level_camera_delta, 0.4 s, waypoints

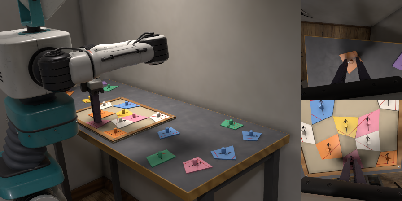R -248 489 1251, 0 100 0, 40 0 -92, 11. L -479 494 1710, 0 100 0, 62 0 78, 32. Base. Camera 515, -3 33 95, 100 8 0

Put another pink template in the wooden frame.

R500500500500500500521 L501501500500499500468 B499500500
